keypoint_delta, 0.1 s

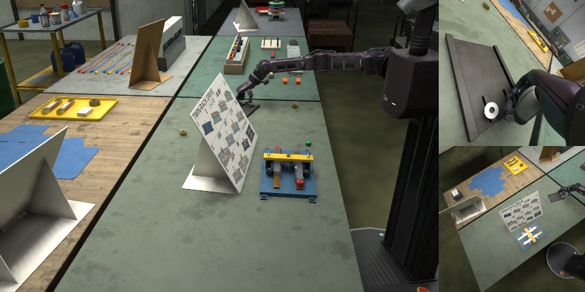R 101 730 1830, -3 100 0, -99 -3 -13, 9, tips 14 23 91, 15 53 92, 5 37 62, -8 34 55, -18 33 50. Base. Camera 739, -1 46 89, 100 2 0

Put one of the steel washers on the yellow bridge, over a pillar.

R500500500491499499508500501t500503498i501495497m500500497r500500498l500500498 B500500500
